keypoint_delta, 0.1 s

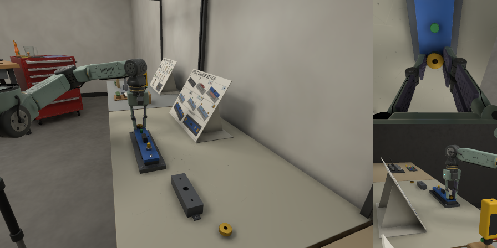R -202 342 844, 0 100 1, -94 0 -34, 28. Camera 1206, 1 37 93, 100 -2 0

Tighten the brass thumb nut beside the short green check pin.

R500500500493500476508500521
